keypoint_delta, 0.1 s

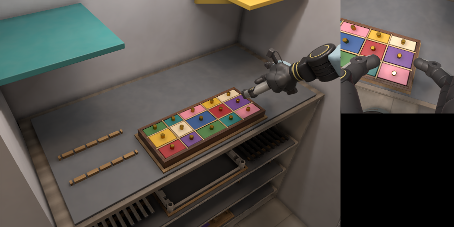R 302 628 840, -52 69 51, 68 -3 73, 63, tips 0 -45 170, 30 122 160, 0 41 171, -30 124 157. Camera 793, 0 67 74, 100 0 0

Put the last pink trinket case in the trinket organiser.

R500471500489501488511500512t500491506i500504497m500509508r500500500
